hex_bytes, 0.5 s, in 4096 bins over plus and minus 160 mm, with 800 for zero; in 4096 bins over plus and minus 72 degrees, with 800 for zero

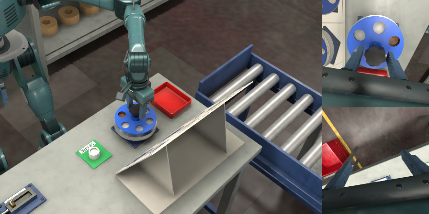R -450 980 865, 0 100 0, 83 0 56, 110. L -4 1049 954, 0 100 0, -68 0 73, 52. Base. Camera 1151, 5 73 68, 100 -7 0

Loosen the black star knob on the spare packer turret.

8008008008008008000008078038088067FBE6787A800800800
